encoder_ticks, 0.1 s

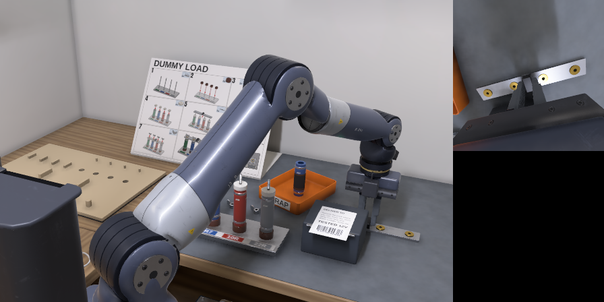R joints 29 57 53 0 70 -30, 578 -289 26, 0 0 -100, 0 -100 0, 17. Torso joints 456. Camera -504 -400 652, 84 36 -41, 40 -92 1
2381,2694,2656,2051,2843,1711,17,456

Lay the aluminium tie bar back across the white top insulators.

2379,2673,2648,2051,2871,1713,0,456
